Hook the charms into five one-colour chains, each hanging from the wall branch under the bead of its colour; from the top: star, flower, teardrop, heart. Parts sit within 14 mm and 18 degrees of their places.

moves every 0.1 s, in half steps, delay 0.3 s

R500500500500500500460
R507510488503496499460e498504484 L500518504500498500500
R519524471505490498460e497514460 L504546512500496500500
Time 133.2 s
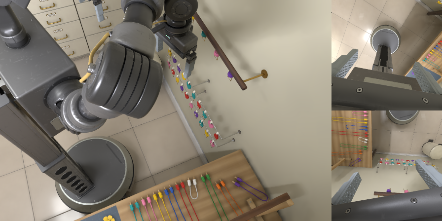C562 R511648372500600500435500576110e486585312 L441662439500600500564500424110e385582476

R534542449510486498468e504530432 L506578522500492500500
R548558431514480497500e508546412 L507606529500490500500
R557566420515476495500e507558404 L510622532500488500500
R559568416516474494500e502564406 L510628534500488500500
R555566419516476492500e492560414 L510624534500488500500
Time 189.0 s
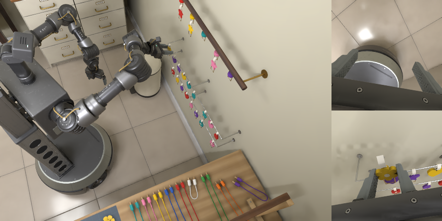C562 R520792510581547535540500408037e479735432 L398879511500600500593500463110e370768548

R528412448
R529414450e497450437
R529412450e487444439
R526418456e487454445
R523430461
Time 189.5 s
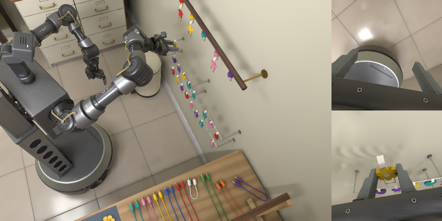C562 R527769496581547535540500408037e480719415 L398879511500600500593500463110e370768548

R521450471
R516464480
R508480489
R501492496
hold
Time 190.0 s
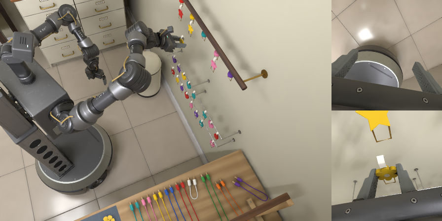C562 R533750485581547535540500408037e478709401 L398879511500600500593500463110e370768548

hold
R519500509
R534498516
R536500517
R526502513
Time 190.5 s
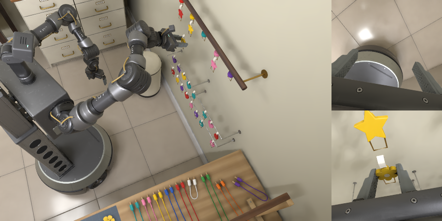C562 R535747484581547535540500408037e478709400 L398879511500600500593500463110e370768548

R515508507
R504514501
R500516500
R498510500500500500511
R498504500
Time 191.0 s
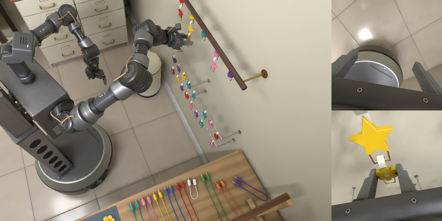C562 R541748488581547535539500408037e479711403 L398879511500600500593500463110e370768548

hold
hold
hold
hold
hold
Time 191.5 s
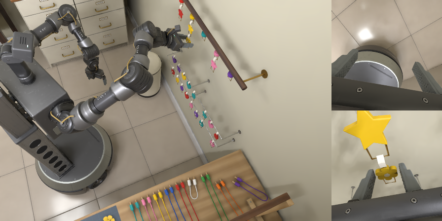C562 R541750487581547535539500408048e480712403 L398879511500600500593500463110e370768548

hold
hold
R500498500
hold
hold
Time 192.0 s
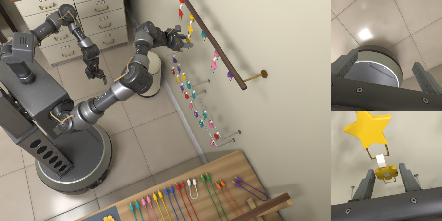C562 R541750487581547535539500408048e480712403 L398879511500600500593500463110e370768548

hold
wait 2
R475502490
R454510484
R457536492e498498500
R472568509500500500504
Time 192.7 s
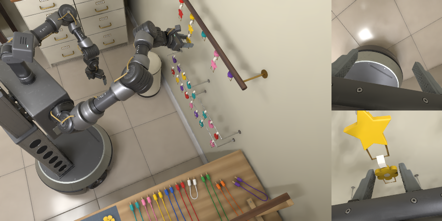C562 R541750487581547535539500408048e480712403 L398879511500600500593500463110e370768548

R482594523
R481606529
R479606529
R477606526e507546554
R479608529
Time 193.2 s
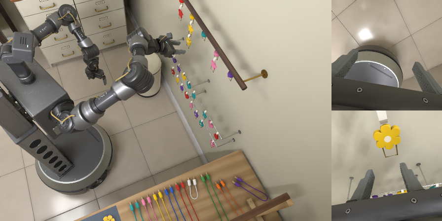C562 R532765489581547535540500408052e481715405 L398879511500600500593500463110e370768548

R481608529
R483606529
R485606530
R485608530e496568554
R486606530e497576548
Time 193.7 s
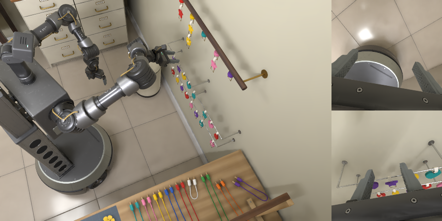C562 R527793496581547535540500408052e483728419 L398879511500600500593500463110e370768548

R488604532e501590539
R490608533
R492608533
R492602533
R493592529e490582525
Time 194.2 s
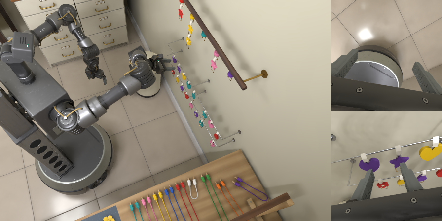C562 R523822504581547535539500408052e483748432 L398879511500600500593500463110e370768548

R495582526
R498562520
R497544516
R497522508
hold
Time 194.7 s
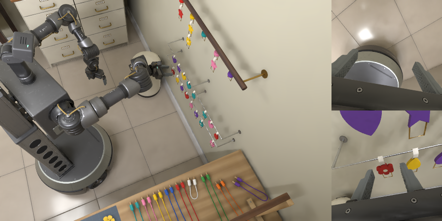C562 R522846512581547535539500408052e479770440 L398879511500600500593500463110e370768548

hold
hold
R519506507e501512496
R536514515e503522494
R538516513500500502500
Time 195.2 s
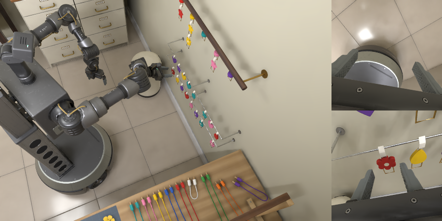C562 R522851513581547535539500408052e477775442 L398879511500600500593500463110e370768548

R528510511
R513504506
R504500503
hold
R500498500500500500484
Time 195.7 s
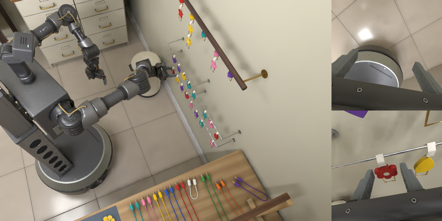C562 R529853516581547535539500408052e477778442 L398879511500600500593500463110e370768548

hold
hold
hold
hold
hold
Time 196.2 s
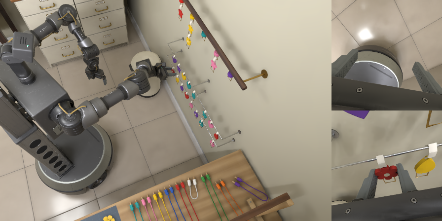C562 R529853516581547535540500408039e477778442 L398879511500600500593500463110e370768548

R500490498
R500482498
R494482497
R485490495
R470490488
R462482483
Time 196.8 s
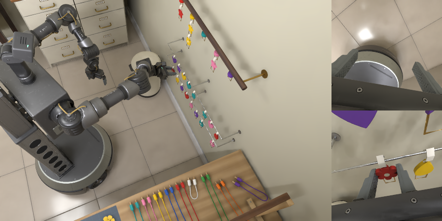C562 R529851516581547535539500408037e478777442 L398879511500600500593500463110e370768548

R470456485
R485428491
R491406494
R493394495
R495390495e506432489
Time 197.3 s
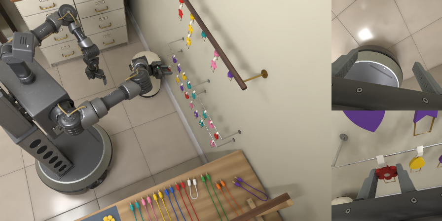C562 R522844513581547535540500408037e480773439 L398879511500600500593500463110e370768548

R495388495e500426488
R497390495
R497392495
R499390496e483412493
R501390496e470394495
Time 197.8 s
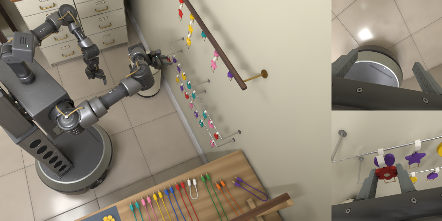C562 R520816512581547535540501408037e482756435 L398879511500600500593500463110e370768548

R500388498e469402492
R500392498e470416486
R506392499e473426483
R508388499e475434481
R506390499
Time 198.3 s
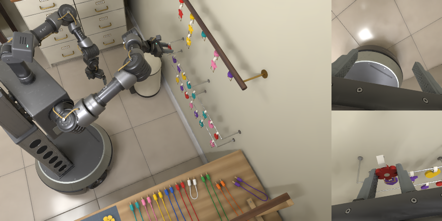C562 R520788511581547535540500408037e478734432 L398879511500600500593500463110e370768548

R506392499
R508402501500500498500
R508416501
R506436501
R504454501
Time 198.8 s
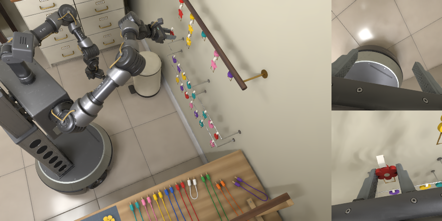C562 R522759510581547535540500408037e472718428 L398879511500600500593500463110e370768548

R502476500
hold
hold
hold
hold
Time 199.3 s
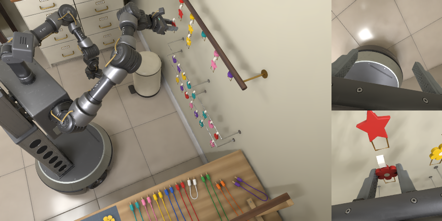C562 R523747511581547535540500408037e468712427 L398879511500600500593500463110e370768548

R519500505
R536500513
R538500515
R527502511
R513508506
R504516503
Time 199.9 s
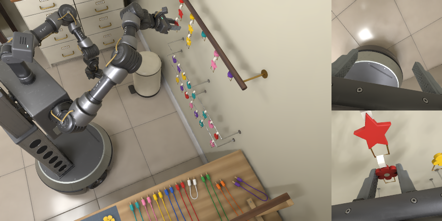C562 R528747512581547535539500408037e468713428 L398879511500600500593500463110e370768548

R500516500
R500510498500500500515
hold
R498500500
hold
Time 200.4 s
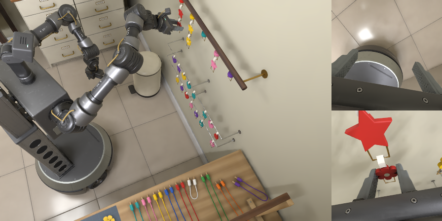C562 R530750514581547535539500408037e469716429 L398879511500600500593500463110e370768548

hold
hold
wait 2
R475502490
R455510480
R463536477e509496485
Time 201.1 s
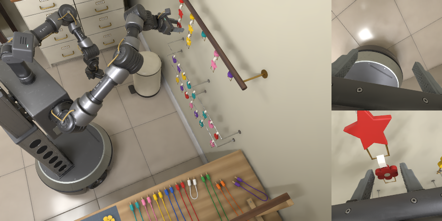C562 R530750514581547535540500408052e469716429 L398879511500600500593500463110e370768548

R485568481500500500495
R497596483
R501606484
R499608482
R497606483
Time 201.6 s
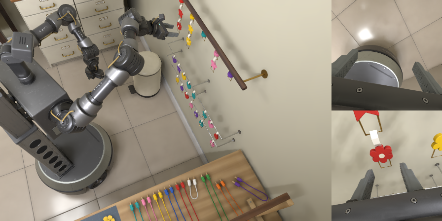C562 R523757510581546535540500408052e472716426 L397879511500600500593500463110e370768548

R497608483e523550508
R501608484e518550511
R503608484
R503608484
R505606485
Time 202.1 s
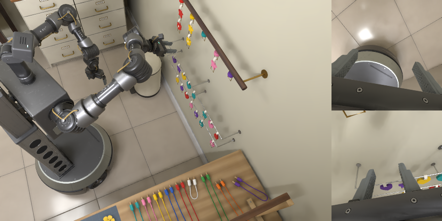C562 R523785505581547535540500408047e479729427 L398879511500600500593500463110e370768548

R507608485
R508608487
R510610488e518582501
R512608488e516582499
R512606488e510574500
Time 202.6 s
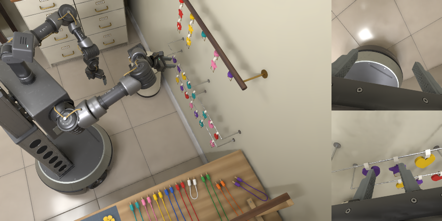C562 R524814501581547535540500408047e484745429 L398879511500600500593500463110e370768548

R510594490e508570491
R508580491e510564488
R508564491
R505544495e501534494
R502524498e503518496
